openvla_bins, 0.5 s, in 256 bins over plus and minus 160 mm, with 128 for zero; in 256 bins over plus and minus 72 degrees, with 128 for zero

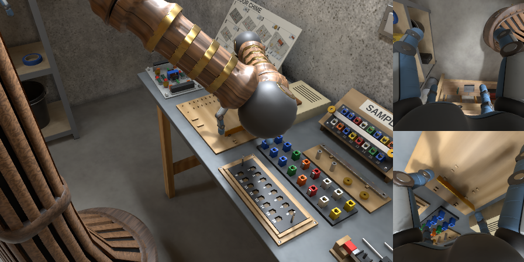R 159 -30 1155, 3 79 61, 88 -31 36, 150, tips 0 -85 179, 145 0 158, 0 84 179, -146 0 157. L -836 -480 1317, 0 75 66, 98 14 -16, 195, tips 0 110 179, 110 0 179, 0 -110 179, -110 0 179. Base. Camera 788, 0 -75 -66

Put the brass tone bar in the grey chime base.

128 132 131 128 128 128 187 128 132 128 128 128 128 128 125 128 128 128 128 128 128 128 128 128 128 255 128 128 128 128 128 128 128 128 128 128 128 128 128 128 128
